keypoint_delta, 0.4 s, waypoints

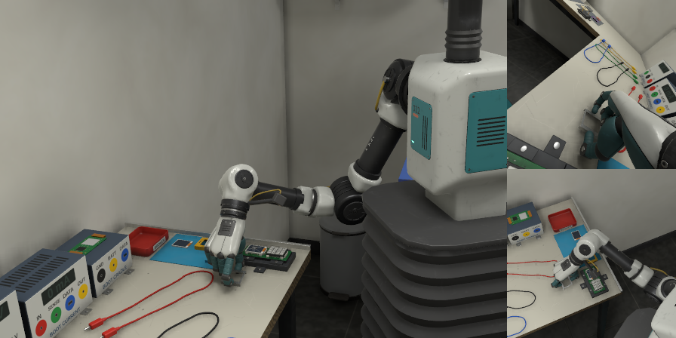R -77 683 1150, 0 100 -1, -35 -1 -94, 21, tips 17 23 106, 20 73 108, 7 45 63, -10 43 56, -22 42 51. Base. Camera 1545, -2 34 94, 100 5 0

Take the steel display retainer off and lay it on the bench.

R500505501504500506500500495t498496501i500506502m500500500r500500500l500500500 B500500500
